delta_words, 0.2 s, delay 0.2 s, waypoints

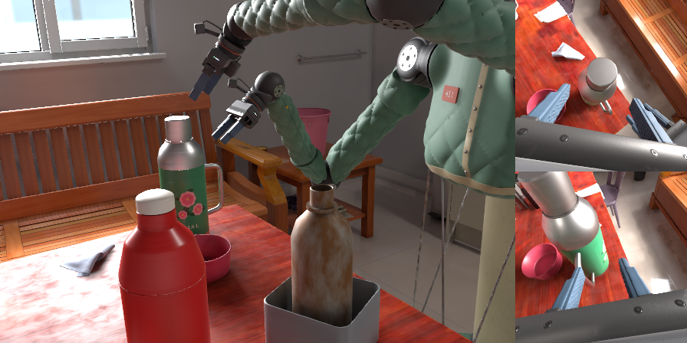R -117 320 1390, -70 62 -36, -46 0 89, 52. L -147 172 1263, -58 80 14, 24 0 97, 90. Base. Camera 573, -1 29 96, 100 4 0

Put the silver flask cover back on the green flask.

done
